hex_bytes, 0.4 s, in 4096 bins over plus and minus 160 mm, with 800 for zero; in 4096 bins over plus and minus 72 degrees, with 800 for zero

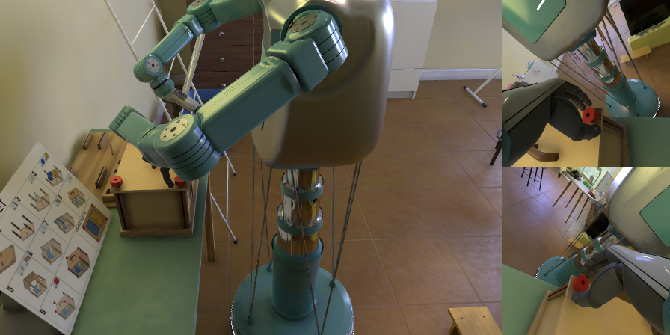R -199 666 1175, 0 100 0, 98 0 -22, 41, tips 15 19 124, 24 75 125, 7 75 125. L -191 667 907, 0 100 -1, -78 0 -63, 40, tips 15 -19 124, 24 -74 125, 6 -74 125. Base. Camera 1597, 0 57 82, 100 1 0

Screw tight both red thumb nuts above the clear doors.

8018037F97F87F83769847FE81D8008008008008007F280180B8068048047FE36D942800800800800800800800800800800800800
